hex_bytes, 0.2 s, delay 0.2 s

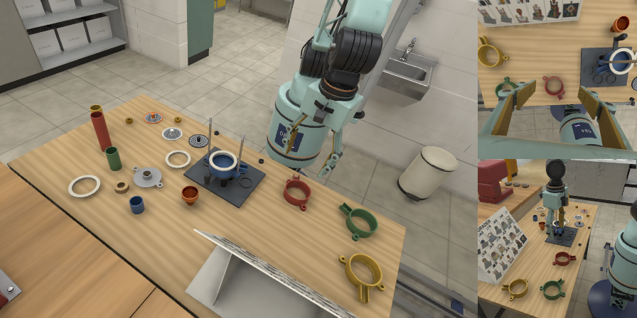R 268 551 585, -3 100 2, -74 -3 67, 116. Base. Camera 774, 8 70 71, 99 -11 0

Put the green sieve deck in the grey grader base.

7415978F87F48056B757C800800800
